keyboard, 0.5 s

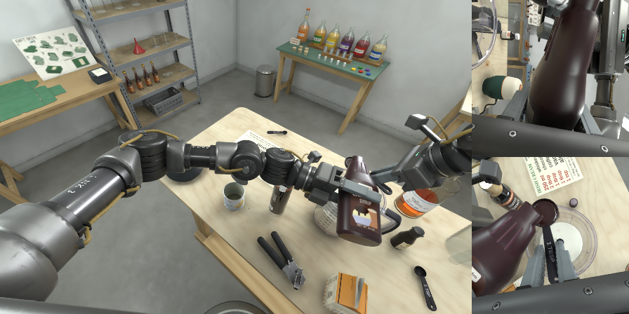R 341 407 293, -32 88 35, 76 2 65, 17. L 284 399 219, 89 3 -46, -5 -99 -15, 52. Base. Head 5 49. Camera 693, 0 75 66, 100 0 0

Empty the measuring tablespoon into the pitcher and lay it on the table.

R> x4 L> x5
